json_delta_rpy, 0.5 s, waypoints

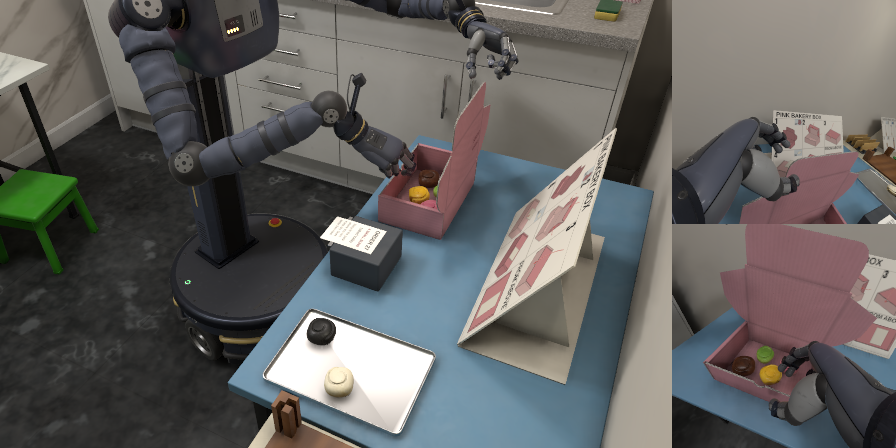R 549 37 107, -11 43 -90, 97 24 0, 42, tips 15 19 124, 24 75 125, 6 76 125, -10 40 66, -21 39 60. L 648 223 293, 34 -77 -54, -94 -23 -26, 42, tips 15 -19 124, 24 -75 125, 6 -75 125, -10 -41 66, -21 -39 60. Base. Camera 1228 -882 890, -53 56 -64, 75 67 -3

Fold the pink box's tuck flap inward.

{"right": {"position": {"x": 2.4, "y": -0.8, "z": -24.7}, "grip": 0.34, "thumb": {"thumb_x": 0.1, "thumb_y": 6.1, "thumb_z": 0.0}, "index": {"index_x": 0.0, "index_y": -5.7, "index_z": 0.0}, "middle": {"middle_x": 0.0, "middle_y": -5.4, "middle_z": 0.0}, "ring": {"ring_x": 0.3, "ring_y": 0.4, "ring_z": 0.6}, "little": {"little_x": 0.2, "little_y": 0.0, "little_z": 0.1}}, "left": {"position": {"x": 10.2, "y": -21.8, "z": -15.0}, "rotation": {"roll": -0.1, "pitch": -0.1, "yaw": 0.1}, "grip": 0.33, "thumb": {"thumb_x": 0.1, "thumb_y": -6.9, "thumb_z": 0.0}, "index": {"index_x": 0.0, "index_y": 6.8, "index_z": 0.0}, "middle": {"middle_x": 0.0, "middle_y": 5.8, "middle_z": 0.0}, "ring": {"ring_x": -0.1, "ring_y": -0.3, "ring_z": 0.1}, "little": {"little_x": -0.1, "little_y": 0.0, "little_z": -0.7}}}
